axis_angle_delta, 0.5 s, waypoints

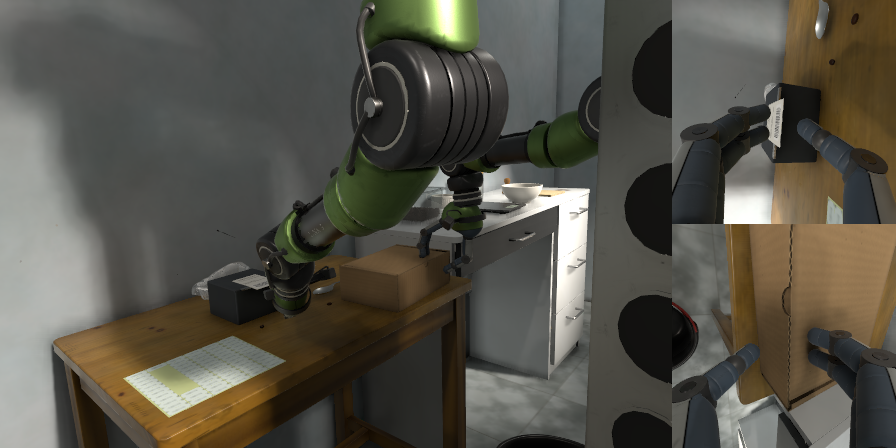R 516 -170 77, 46 27 -85, 73 43 53, 45, tips 0 -32 145, 12 30 146, -12 30 146. L 522 204 84, 96 -15 -23, -25 -9 -96, 25, tips 0 21 145, 12 -21 146, -12 -21 147. Base. Camera -295 456 351, 89 -42 -18, -43 -90 -6

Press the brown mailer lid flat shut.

right position: -0.1 0.0 -0.1; rotation: -0.21 0.98 -0.06 0.2; gripper: 4.4; index: 0.0 0.0 0.1; middle: 0.0 -0.2 0.0
left position: 2.7 0.9 -0.4; rotation: -0.30 0.94 0.18 2.7; gripper: 2.1; thumb: 0.0 -0.3 -0.1; index: 0.0 0.3 -0.1; middle: 0.0 0.3 -0.1
base: 0.0 0.0 0.0
